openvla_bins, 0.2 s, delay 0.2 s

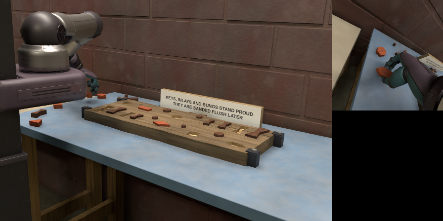R -383 -88 1763, -3 96 27, 82 -13 56, 22, tips 15 27 124, 23 64 126, 5 65 125, -10 40 60, -21 39 54. Base. Camera 444, 3 -96 -27

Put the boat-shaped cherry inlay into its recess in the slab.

153 130 101 128 126 128 20 128 128 128 128 128 128 128 128 128 128 129 127 128 129 127 128 128 128
